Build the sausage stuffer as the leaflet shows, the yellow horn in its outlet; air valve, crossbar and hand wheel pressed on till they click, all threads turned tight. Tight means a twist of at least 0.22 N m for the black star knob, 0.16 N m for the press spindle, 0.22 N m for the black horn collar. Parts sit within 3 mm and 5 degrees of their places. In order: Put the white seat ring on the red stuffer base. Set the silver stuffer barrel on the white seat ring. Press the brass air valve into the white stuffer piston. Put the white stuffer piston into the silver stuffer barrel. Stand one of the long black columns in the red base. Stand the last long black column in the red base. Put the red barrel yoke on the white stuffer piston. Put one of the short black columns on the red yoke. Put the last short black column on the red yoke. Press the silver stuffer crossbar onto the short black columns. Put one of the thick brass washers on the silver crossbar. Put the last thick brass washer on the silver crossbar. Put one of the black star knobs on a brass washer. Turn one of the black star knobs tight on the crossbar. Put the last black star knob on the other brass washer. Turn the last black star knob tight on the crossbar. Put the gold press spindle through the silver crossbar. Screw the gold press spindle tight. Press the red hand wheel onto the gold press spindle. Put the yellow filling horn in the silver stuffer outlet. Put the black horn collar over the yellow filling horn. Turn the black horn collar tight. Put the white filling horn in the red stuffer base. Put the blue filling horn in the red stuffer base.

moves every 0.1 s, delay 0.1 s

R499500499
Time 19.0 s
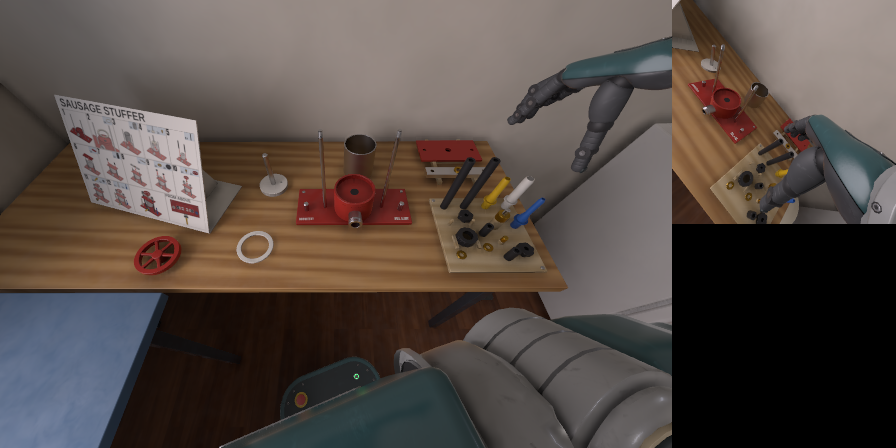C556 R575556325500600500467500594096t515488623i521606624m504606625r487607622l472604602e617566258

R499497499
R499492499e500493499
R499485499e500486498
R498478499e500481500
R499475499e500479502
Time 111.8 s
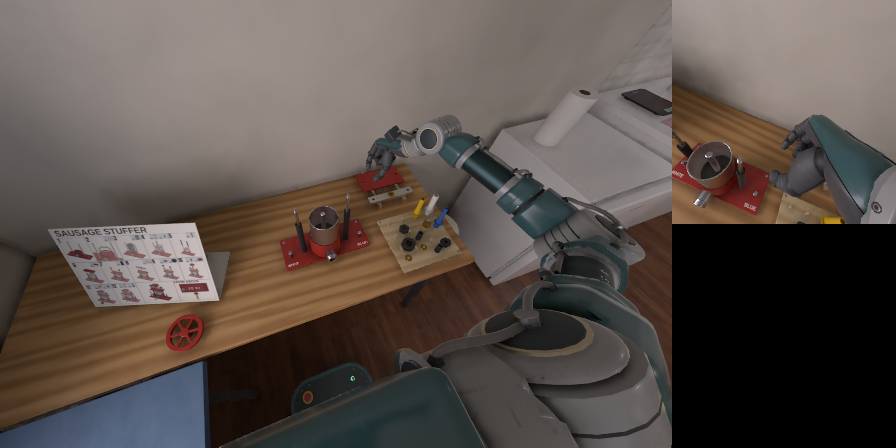C556 R523624380464593489467499595022t515521624i515572626m506544574r490541566l478539560e596585295

B506481511
R501500500 B508475515
B510470518
B512466521
B514462523
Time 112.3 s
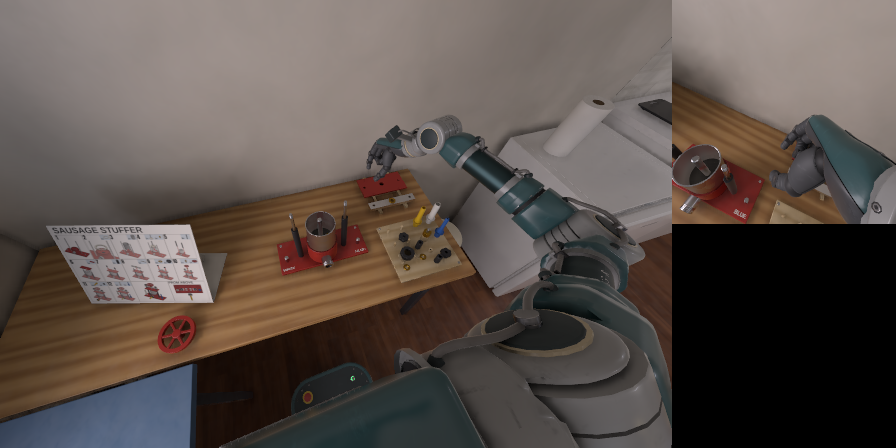C556 R523624381464592489468499595022t515521624i515572626m506544574r490541566l478539560e595585293

B515458525
B515456526
B516454527
B516454528
B516454528
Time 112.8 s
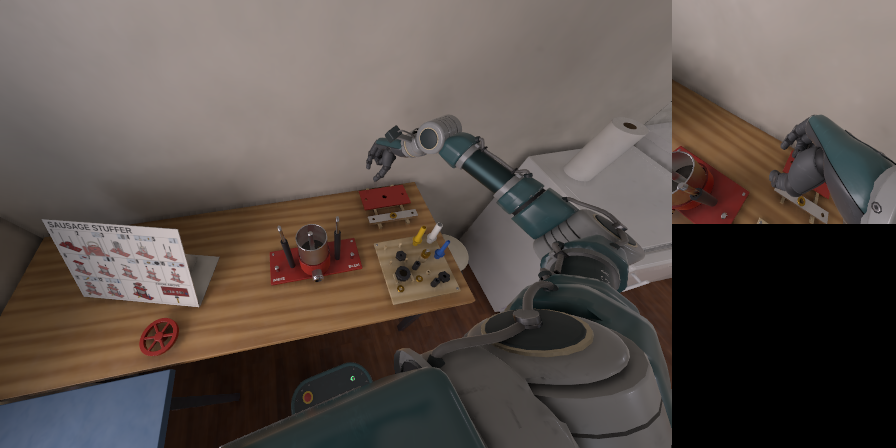C556 R523624380464593489468499595022t515521624i515572626m506544574r490541566l478539560e594585292

B516455527
B515456526
B514459525
B513463523
B512467520
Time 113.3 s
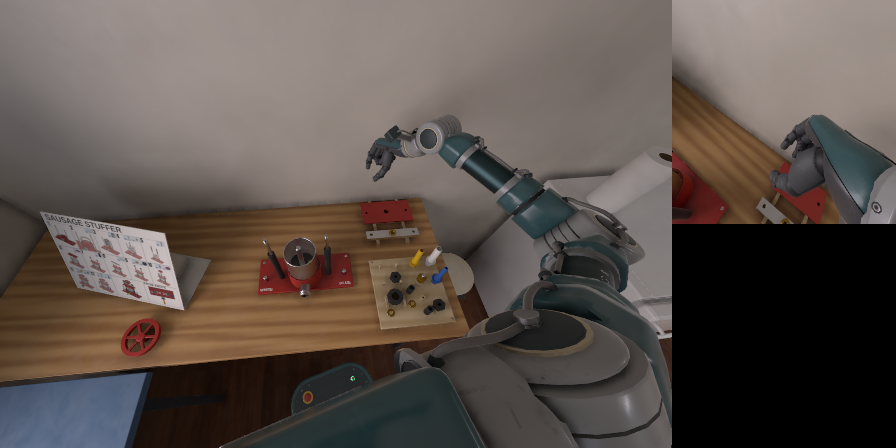C556 R523624380464592489467499595022t515521624i515572626m506544574r490541566l478539560e594585292

B510472516
B507477513
B505483510
B503489507
hold
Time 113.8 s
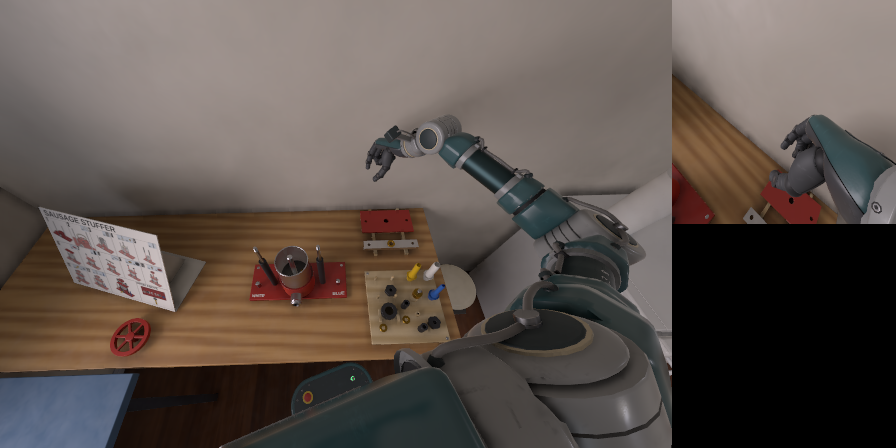C556 R522624380464592489467499595022t515521624i515572626m506544574r490541566l478539560e595585294

hold
hold
Re497506499
R500500499e492516498
Re488525496
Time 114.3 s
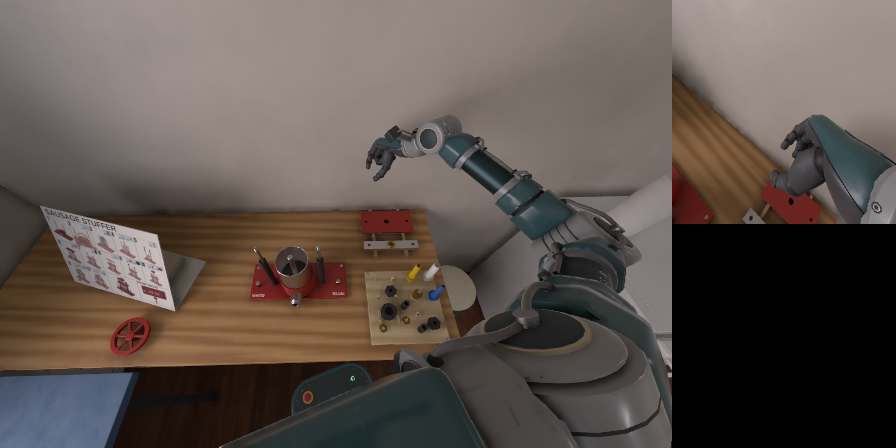C556 R523624380464593489468499595022t515521624i515572626m506544574r490541566l478539560e596586295

R498500498e484529496
Re480529497
R497499498500499500500e477529497
Re475528498
R498500498e473527498
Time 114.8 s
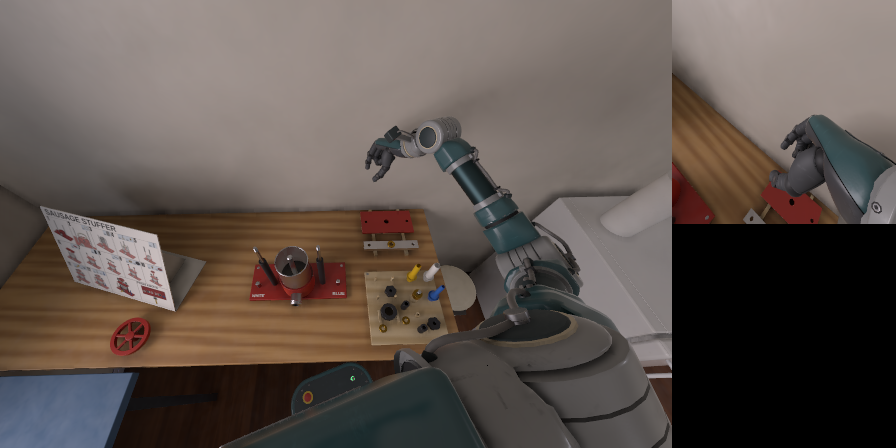C556 R523624380463592489467498594022t515521624i515572626m506544574r490541566l478539560e586601292

Re471525499
Re479516500
hold
hold
R504513500500502498500
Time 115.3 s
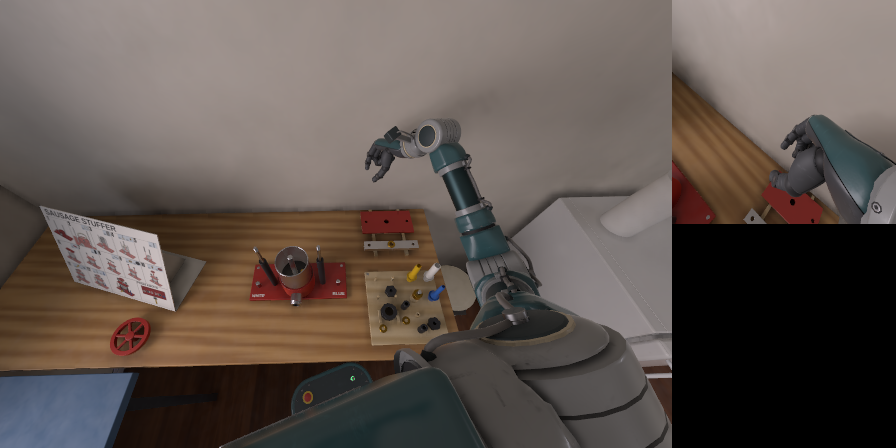C556 R523624380464593489467498595022t515521624i515572626m506544574r490541566l478539560e575611291

R509529502500504495500
R514544503501505493500
R518553505502507491500
R520559506502508490500
R520560507502508490500
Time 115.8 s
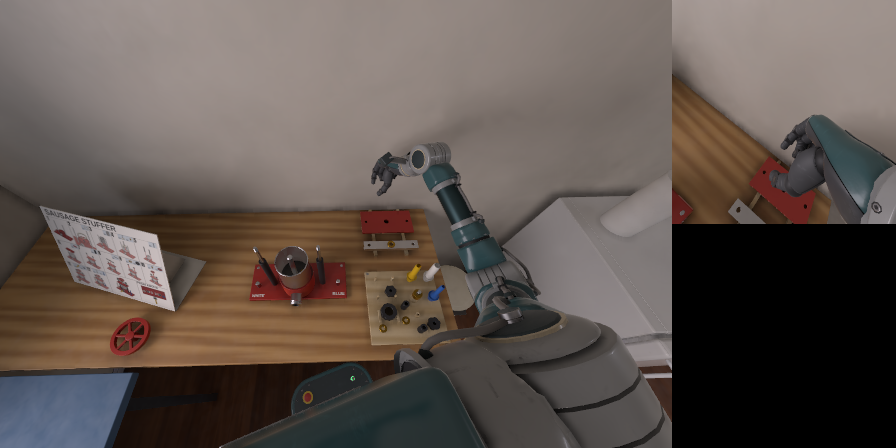C556 R532648384475597494478501598022t515521624i515572626m506544574r490541566l478539560e575616286

R520561507502508489500
R520560508502508489500
R519559508502508489500
R518557507502508489500
R514551505502506491500
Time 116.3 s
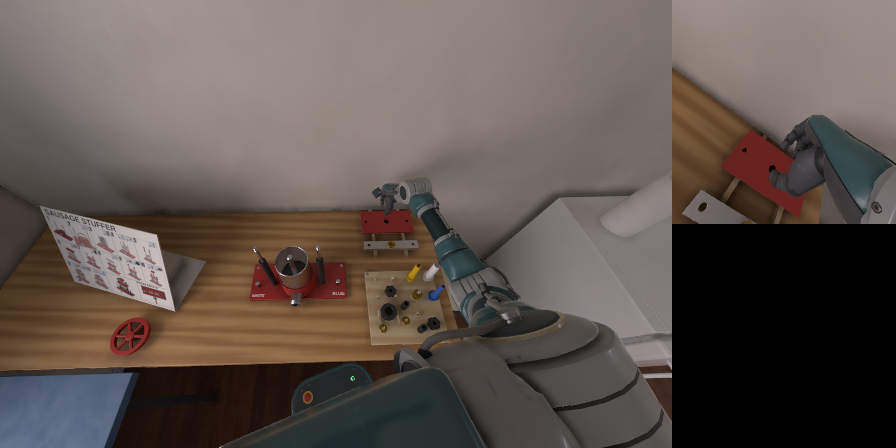C556 R543678388492600497491502600022t515521624i515572626m506544574r490541566l478539560e569620285

R509542503502505494500
R504530501
R500519499501501498500
R500509499
hold
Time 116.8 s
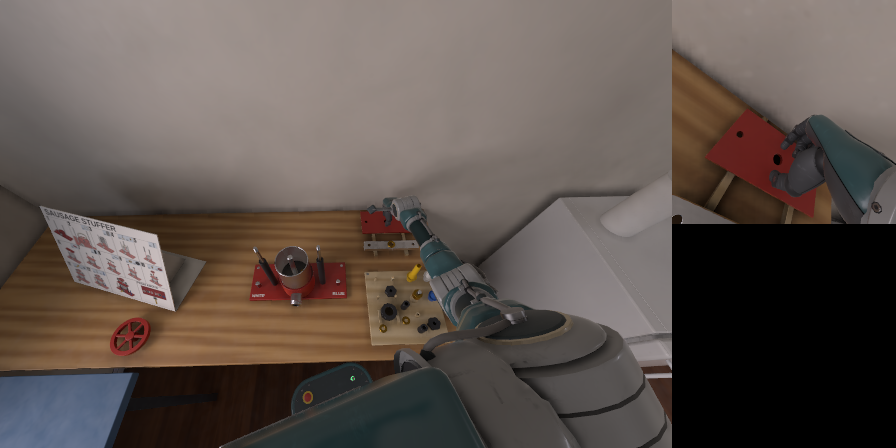C556 R547697390499600499497501600022t515521624i515572626m506544574r490541566l478539560e560621288

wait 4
R499498500
hold
hold
hold
Rt500499501i500504500m500500501
Rt500486502i500519499m499503511r500500503l501500501
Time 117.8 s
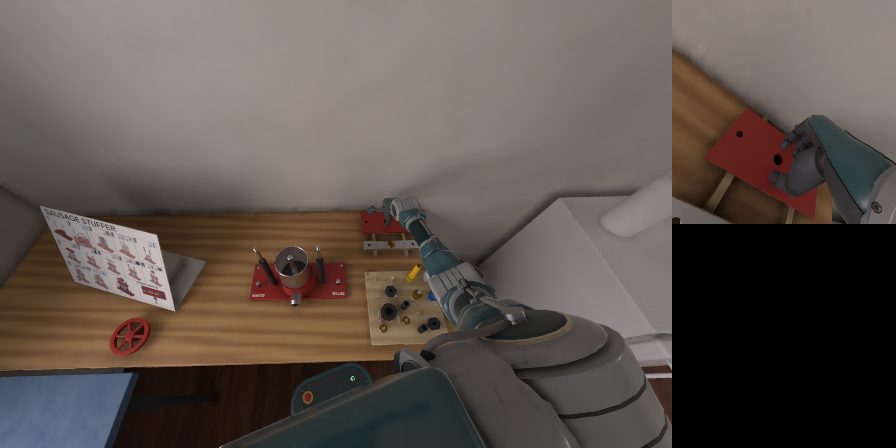C556 R547697390499600499498501600022t515521624i515572626m506544574r490541566l478539560e559621289

Rt500465497i500536493m498527534r499509529l501500515
Rt500451486i505549484m497565538r495545548l497521540
Rt499458482i505536486m498579522r498576539l492563539
Rt498474484i503519490r499576513l489584510
Rt500490492i502509494m501527494l492564489
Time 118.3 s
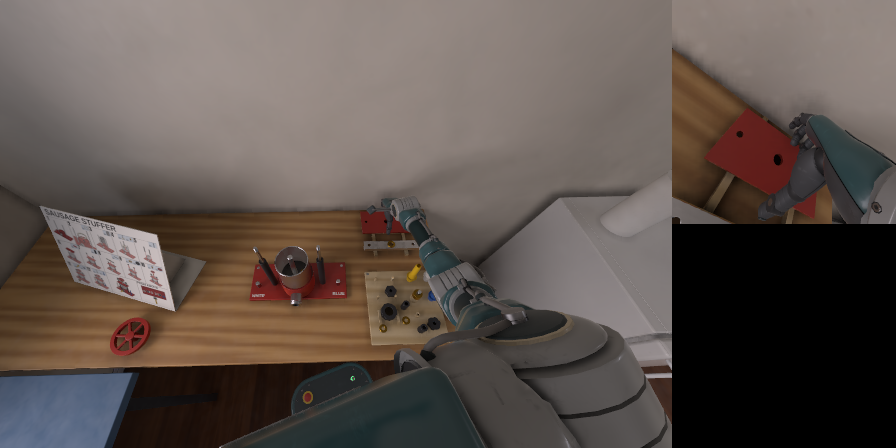C556 R547697390499600499498501600096t515474616i519620614m503599616r487577614l476557600e559621289

Rt501496496i501505496m501511495l499528483
Rr500511494l501509490
R501505498t500502501i501499501m500502500r500505499l502503497
R505515497500501501500t500508506i500495504m500498502
R505521497t500502501i500499501m499500500
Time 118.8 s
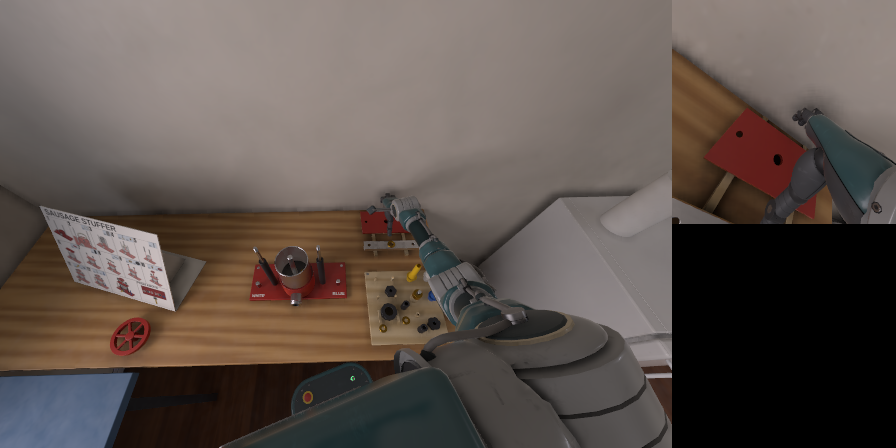C556 R547699390499600499498501600096t515465607i521628608m504629609r487629606l470623586e559621290

R503519498t500509506i500495503m500497502
R500512499t500498499i500501500m500500501
R499504499t500498499i500501500
hold
hold
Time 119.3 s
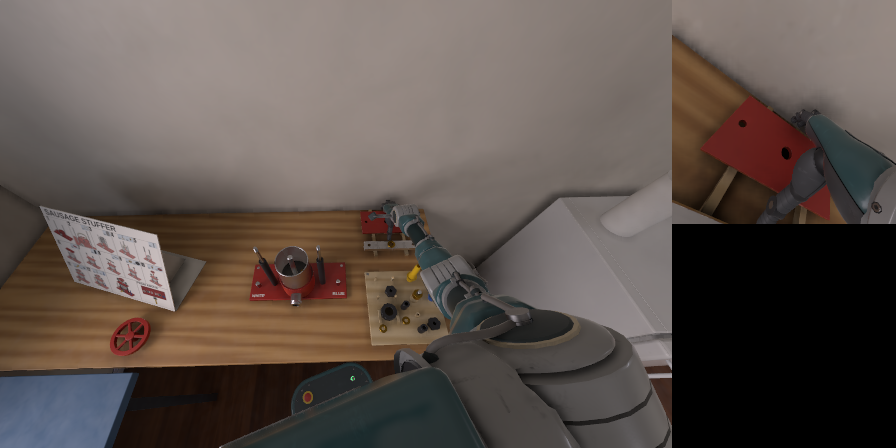C556 R548706390498600499499501600096t515469611i521627610m504628611r488628607l470623586e556620293

Rt500504503i500493505m500494504r500494505l501496504
Rt500509507i500487509m500488509r500488509l502491509
Rt500510507i500487509m500487509r500487509l502491509
Rt500508505i500488508m500488508r500487508l501491508
Ri500501499m500493504r500488507l500490508
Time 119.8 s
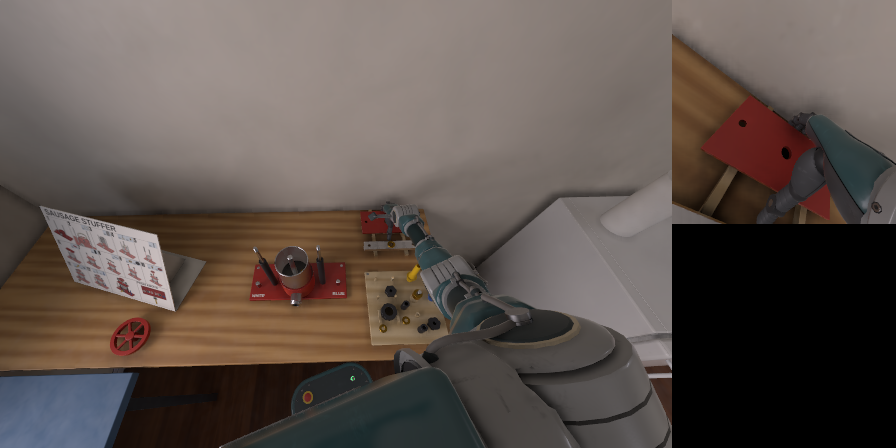C556 R548706390499600499499501600096t515475616i521618617m504618618r488618615l472616594e556620293

Rt500503501m500502498r500489505l500490507
Rt500503502r500501499l500490506
Rt500506504m500505497r500503498l500491505
Rt500507504
Rt500508504
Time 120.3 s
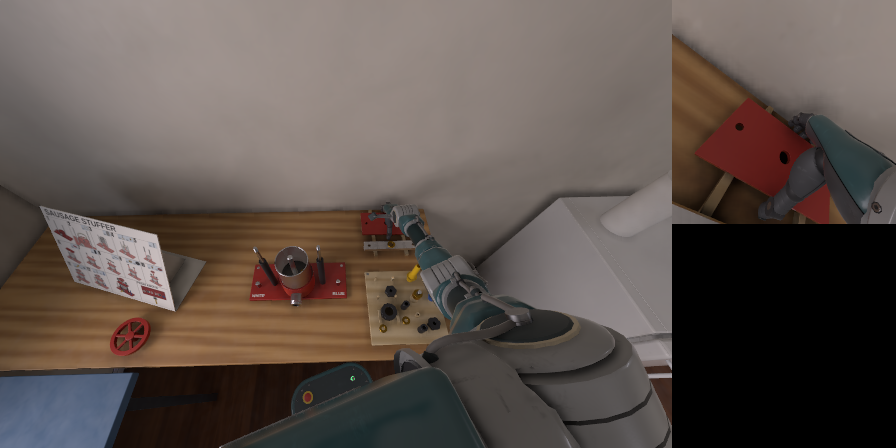C556 R549706390499600499499501600096t515483621i521619616m504617619r487612618l472600604e556620293

Rt500511503
Rt500503501i500498501m500499501l500512493
Rt500513503i500493503m500496501r500499500
R499497499t500524503i500488505m500492502r500497501
R499487499t501534502i500485505m500491502r500496501
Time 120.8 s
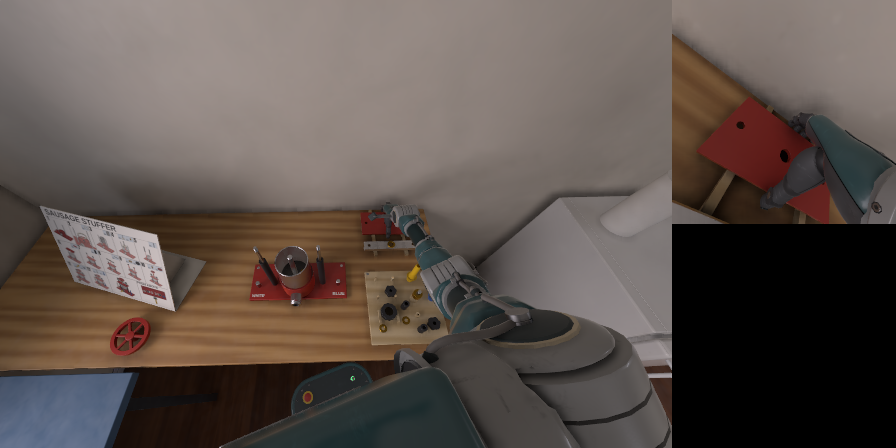C556 R548706390499600499499501600096t515492624i521615618m504615619r487613618l472609599e556620293

R499476498i500487504
R493470495501501500500i500486504r501494502
R486469489t499527502m500492502
R479471485
R475473484
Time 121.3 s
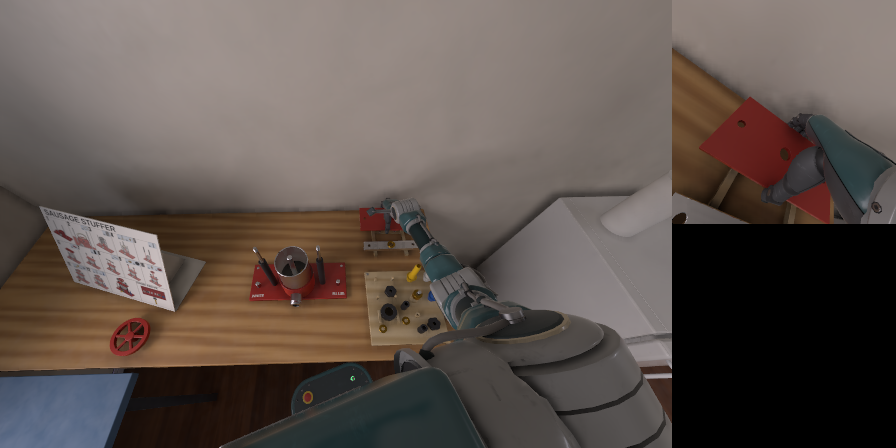C556 R544694386499600500499500600096t516496625i521614618m504614620r487613618l472610598e561624283

R473475483
R473475483
R473475482
R472475482
R473475482
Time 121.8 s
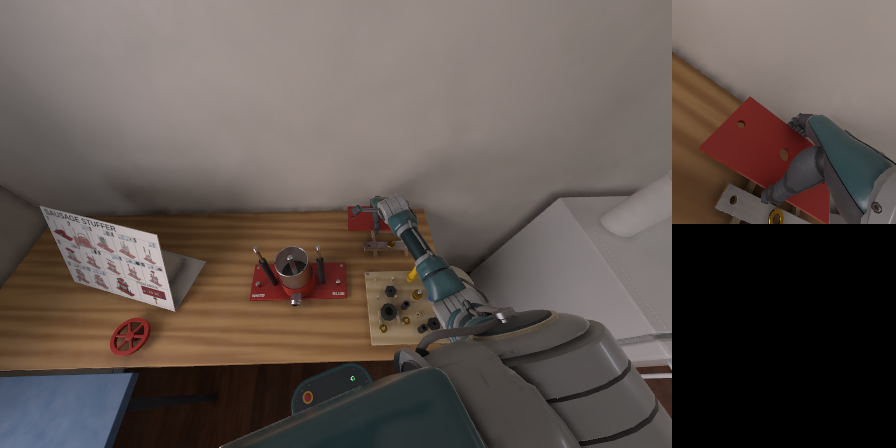C556 R532682379499600500499500600096t516496625i521614618m504614620r487613618l472610598e561627276

R474474482t498528501
R475473482
R476473482
R477472482
R477471482
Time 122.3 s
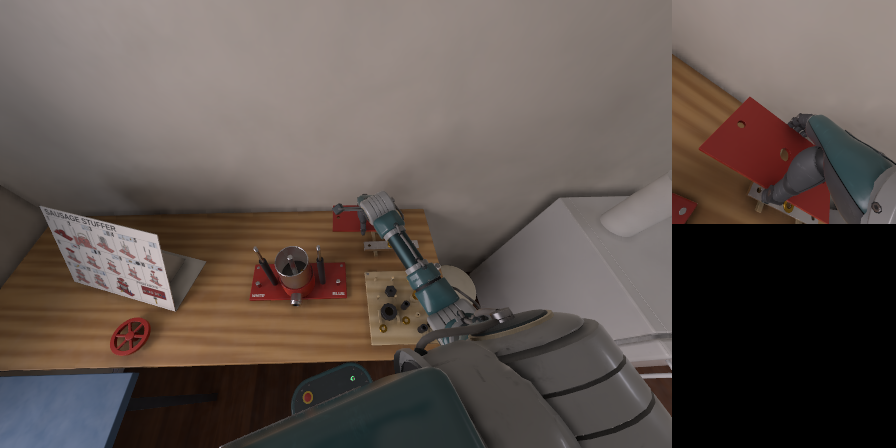C556 R517668368498600500499500600096t515496625i521614618m504614620r487613618l472610598e557630271

R479469483
R480468483
R481468482
R482468482
R481468482
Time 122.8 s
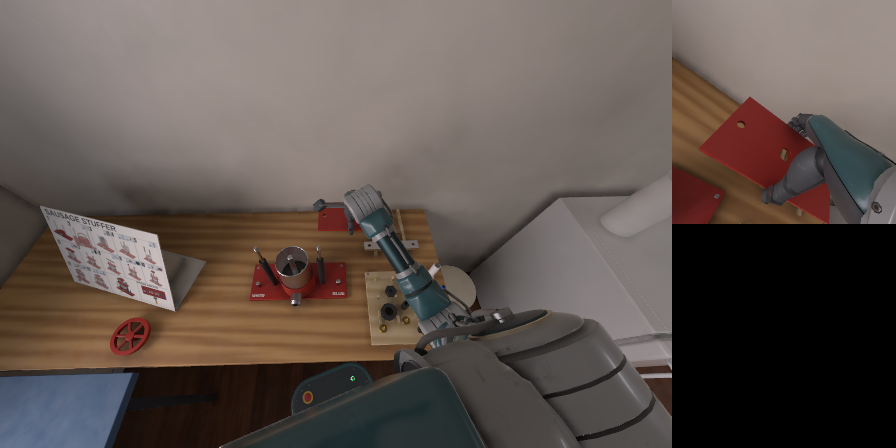C556 R508653360498600499499501600096t515496625i521614618m504614620r487613618l472610598e554631271

R479470481
R477473480
R475475480501500500500
R472479478
R471483477e486500507
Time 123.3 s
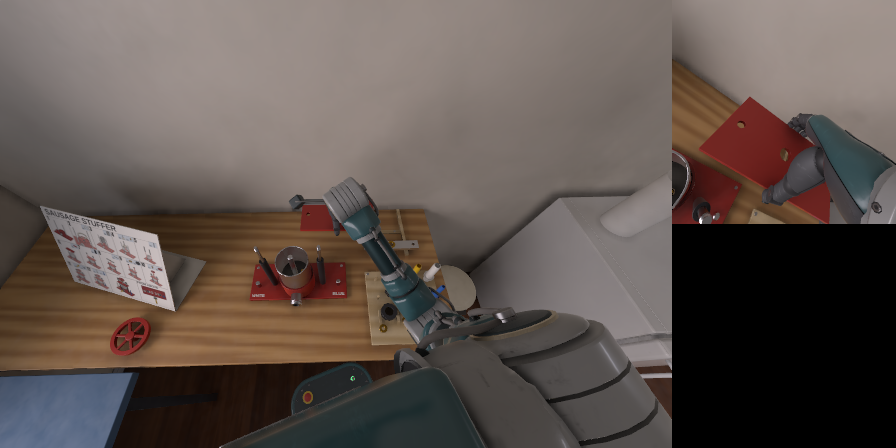C556 R496639350498600500499500600096t515496625i521614618m504614620r487613618l472610598e546632273

R470487477500500499500e491497512
R469490478e492496514
R468494478e490496512
R467496478t498528501m501493501r501493502e484499506
R467498477e478501500
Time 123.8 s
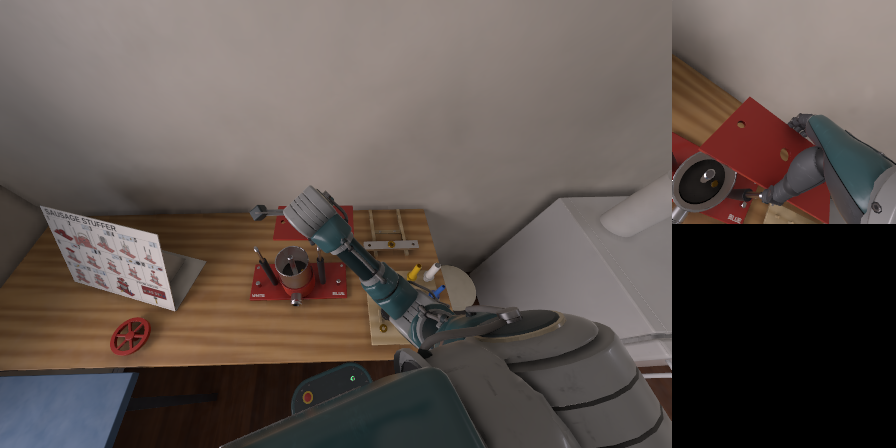C556 R480633339499600500500500600096t515496625i521614618m504614620r487613618l472610598e540631278

R467498477
R470501479
R474504483
R485509489
R495511495501499500500
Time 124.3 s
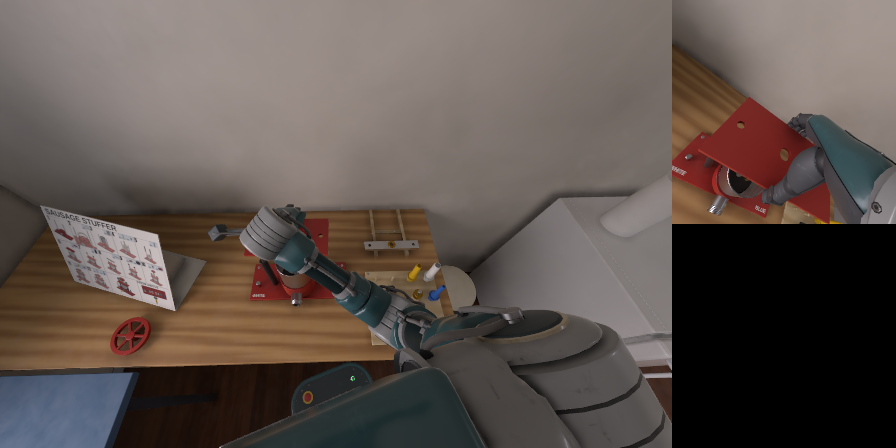C556 R464634329499600499500501600096t515496625i521614618m505614620r488613618l472610598e528631277

R500508498
hold
hold
R499498499
hold
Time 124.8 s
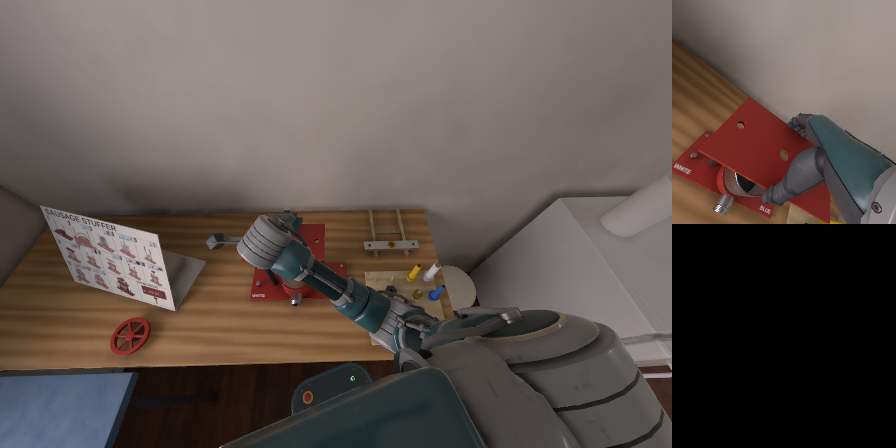C556 R463638328499600500499500600096t515496625i521614618m505614620r488613618l472610598e529632275

hold
Rt500528501r500493502
hold
hold
hold
hold
R499499498
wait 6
R502499496499499501500
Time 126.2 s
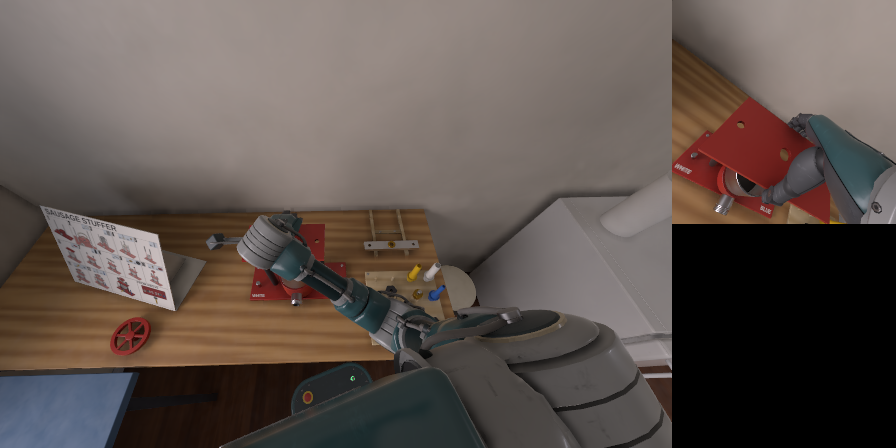C556 R463638328498600500499500600096t515496625i521614618m505614620r488613618l472610598e529632274

R503500493499498502500
R503502494499499502500
R501503497
hold
hold
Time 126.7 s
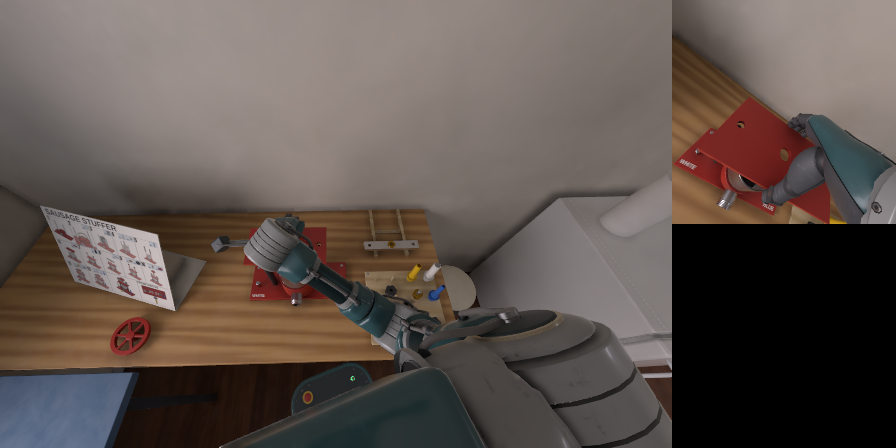C556 R464639326496600498497502600096t515496625i521614618m505614620r487613618l472610598e531633273

hold
hold
R499498498
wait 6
R499500499
R499501499
R499503499t500527502i499487504m499493501r501492503
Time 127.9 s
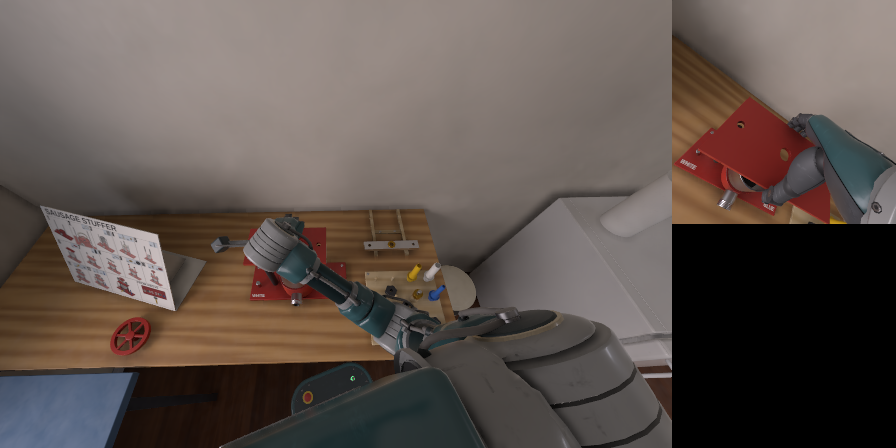C556 R464640326496600498497502600096t515496625i521614618m505614620r487613618l472610598e531633272

R500503499
R500502499
hold
hold
hold
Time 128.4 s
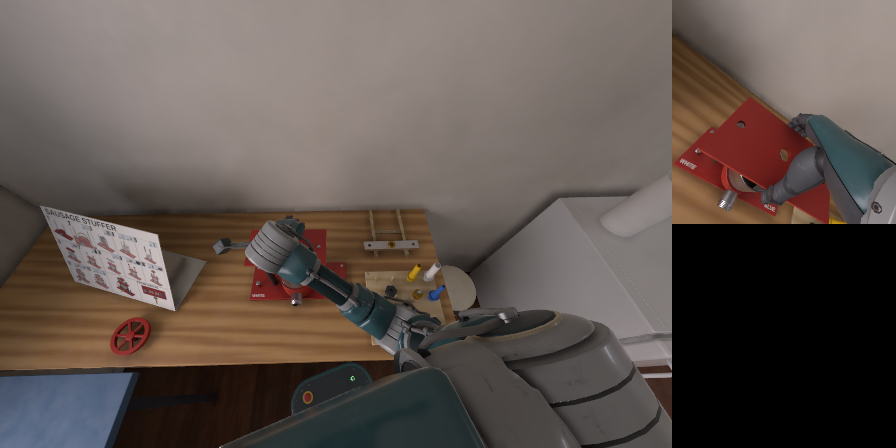C556 R464642326496600498497502600096t516496625i520613618m504613620r487613618l472610598e532633272

R499505498
R499512498501499500500
R500515498
R500515499
R499515499
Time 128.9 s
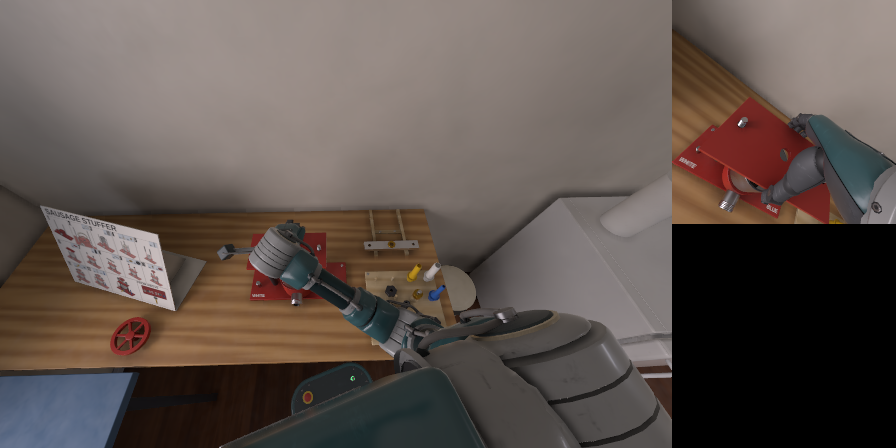C556 R464647326496600499496501600096t516496625i520613618m504613620r487613618l472610598e534634270

R499515498e508500499
R499515498e511499505
R500514499e512498509
R500514499t498528502i500488504m501494502e510498507
R499513499e509497507
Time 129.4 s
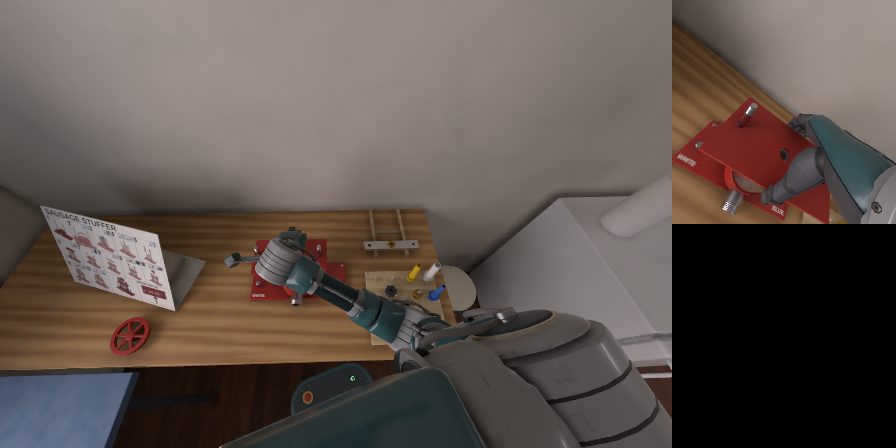C556 R463657326496600498496501600096t516496625i520613618m504613620r487613618l472610598e539633271

R499510499e508497508
R499506499e507497507
R500503499e504498504
Re502500502
hold
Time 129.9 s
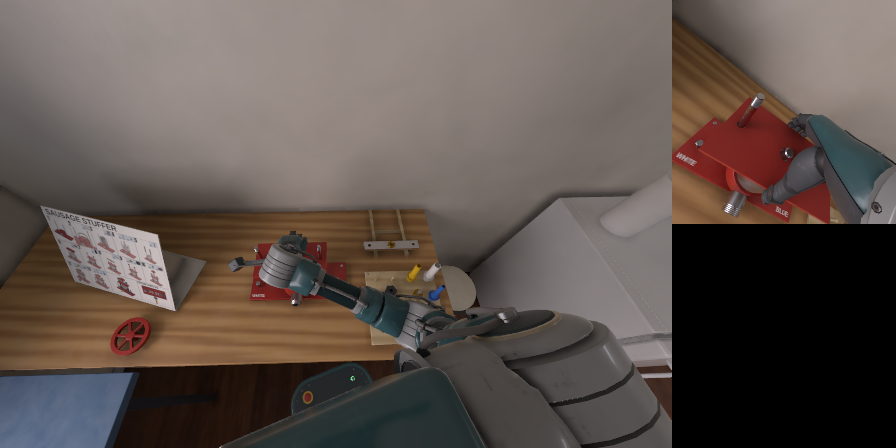C556 R463661326496600499496501600096t515496625i521614618m504614620r488613618l472610598e542632274

hold
R499499499
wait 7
Rt499526502i500488504r500492503
R500500499t499512502i500494502m500497501r500496501
R500501499t500499500i500501500m500501500r500500499
Ri500501499m500501499r500501499l500501499
Rt500499499i500502498m500502498r500502499l500502498
Rt500499499i500502498m500502498r500503499l500503498
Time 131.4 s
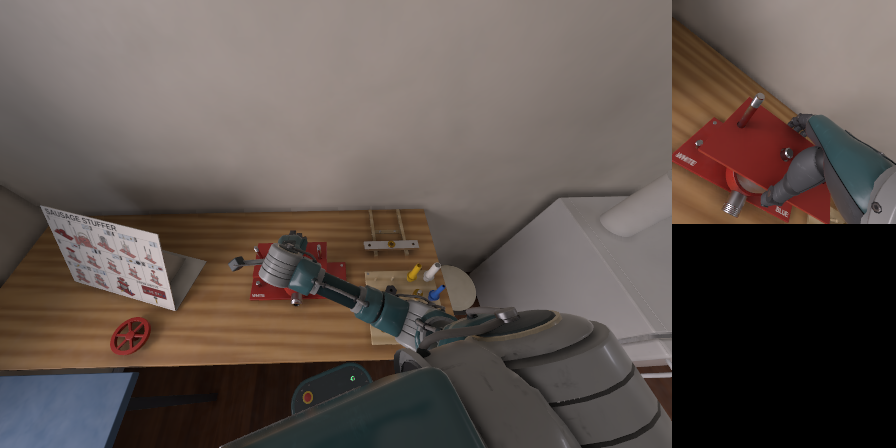C556 R463661326496600498496501600096t515493624i521615618m504615620r487614617l472610599e542632274

hold
R500498499
R500491499t500497499i500500501m500499501r500501499l500503498
R500483499500499500500t499490496m500500501r500502498l500505496
R501478497500496500500t499488495l500503497
